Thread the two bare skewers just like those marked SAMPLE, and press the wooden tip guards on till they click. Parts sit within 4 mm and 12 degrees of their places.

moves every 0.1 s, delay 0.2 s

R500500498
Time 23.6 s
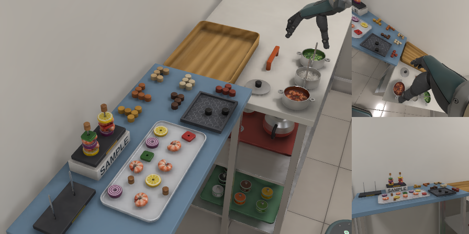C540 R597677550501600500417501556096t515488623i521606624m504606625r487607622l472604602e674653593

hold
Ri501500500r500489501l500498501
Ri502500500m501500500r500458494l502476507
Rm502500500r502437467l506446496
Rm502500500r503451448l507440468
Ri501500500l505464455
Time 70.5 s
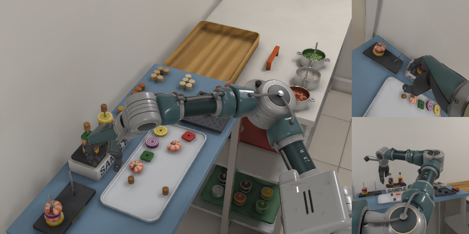C540 R458710456500600500408500540042t515518625i523575626m507576625r490540566l479539559e560675471

R532513541
R531514540
R529516537
R526518533
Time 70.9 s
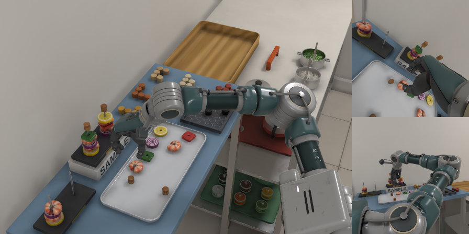C540 R470715471499600500408500539042t515518625i523575626m507576625r490540566l479539559e572680476

R517518521
R508516510e510506502
R502510501501499499500e503503501
Re501500500
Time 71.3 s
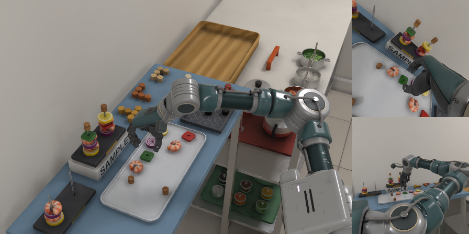C540 R479722483499600500408500539042t515518625i523575626m507576625r490540566l479539559e583688479

R501500499500500500500
R500499499
hold
hold
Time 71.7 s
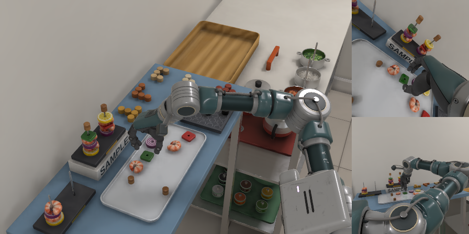C540 R479724484500600500408500539042t515518625i523575626m507576625r490540566l479539559e584688480

R500507500t500503500i500499500m500499500
R500515502t500508499i500496500m499497500r500500499l500500499
R500517502t500503500i500499500m500499500r500500501l500500501
R500514500t500499500m500499500r500500501
R501511498
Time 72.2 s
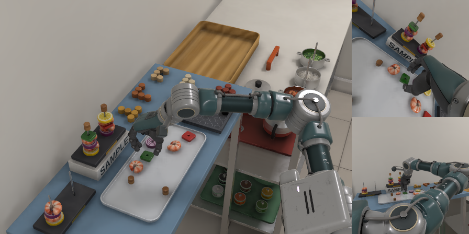C540 R479727484500600500408500539038t515521624i523573626m506574625r490540566l478539559e584689480

R501509498
R500505499
hold
hold
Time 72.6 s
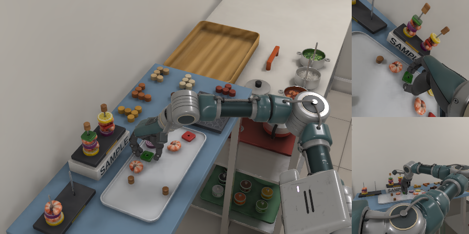C540 R479732484500600500408500539038t515520624i523574626m506574625r490540566l478539560e585691480

Rt500505500i500495500m500496500
hold
R500503499i500494500m500496500
R500503499t500506500m500496500
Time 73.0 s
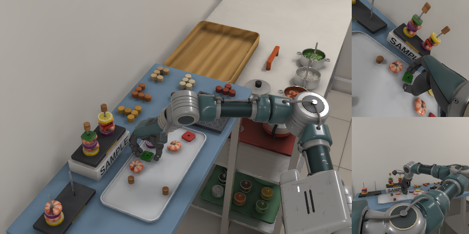C540 R479732485500600500408500539038t515520624i523572626m506573625r490540566l478539560e584691480

hold
Rt500505499m500499500r500500499l501500499
Rt500508498i500496499m500499499r500500497l501500497
hold
Rt501510498i500495499m500497499r500500497l501500497
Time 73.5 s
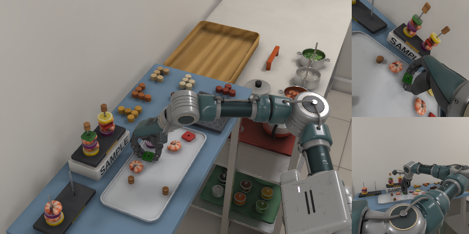C540 R479732484500600500408500539031t515522625i524568626m506568625r490540566l479539559e584691480

R500502499r500500497
Rr500500497l500500498
Ri499496499r500500497l500500498
Rr500500497l500500498
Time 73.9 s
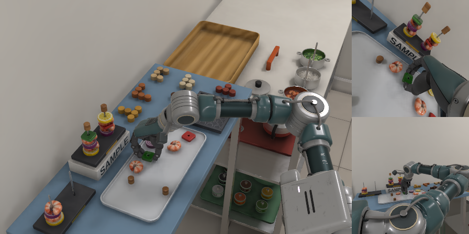C540 R479732485500600500408500539029t515523624i524566625m507568625r490540562l479539556e584691480

hold
Rr500501498l500501499
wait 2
R500490498r500501499l500501499
R499478496
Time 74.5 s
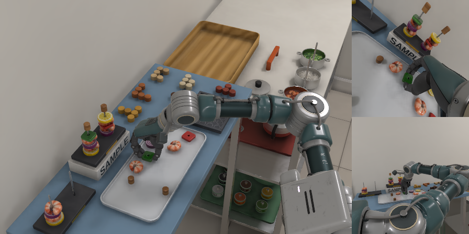C540 R479732485500600500408500539029t515523624i524566625m507568625r490541558l479540553e584691480

R490466487
R480465477e477479493
R470468468
R466474464500501500500
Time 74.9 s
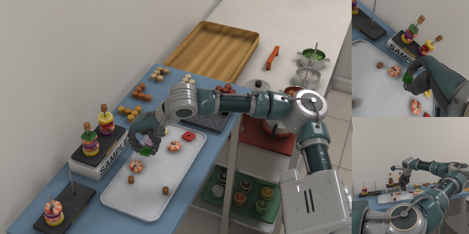C540 R475722480500600500408500539029t515524624i524567625m507568625r490542557l478541552e580686479

R465477462
R465478461e460481483
R465477461e460480480
R464478461501501500500e460482477
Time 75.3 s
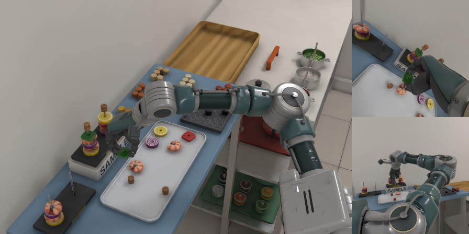C540 R460712466500600500408500540028t515524624i524567625m507568625r490542557l478541552e564678473

R464479461e459486475
R464481460e460487472
R463483460500501501500e461489469
R463486460e461491466
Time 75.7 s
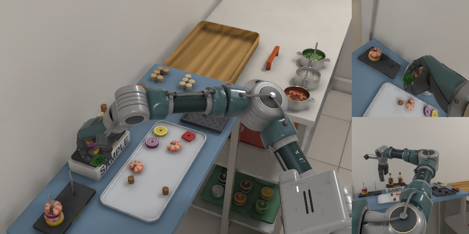C540 R446704451501600500409500540028t515524624i524567625m507568625r490542557l478541552e547671463

R464490461e462495466
R467494464e465498467
R474497471
R483499480
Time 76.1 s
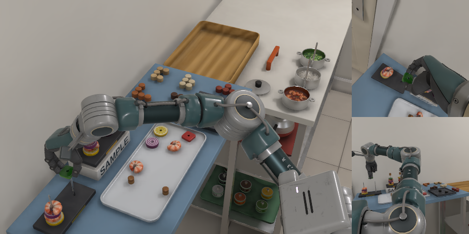C540 R431699435500600500409500541028t515524624i524567625m507568625r490542557l478541552e532668449

R492499490
hold
hold
hold
